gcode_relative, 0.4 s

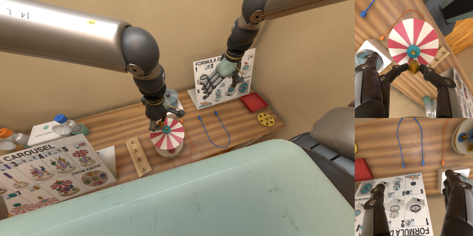R 458 -323 267, 0 0 -100, 0 100 0, 126, tips 0 -75 145, 23 74 147, 0 74 147, -23 74 147. L 363 -17 240, 0 1 -100, -76 65 1, 21, tips 0 20 145, 23 -80 144, 0 -18 147, -23 -87 141. Base. Camera 120 -21 668, 50 -14 -86, -27 -96 0

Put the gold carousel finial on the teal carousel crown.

T1 G91 G1 X0.3 Y-0.1 Z-0.1
T2 G91 G1 X-7.3 Y-14.8 Z-0.1 A-0.2 B0.1 C0.6 S5.9
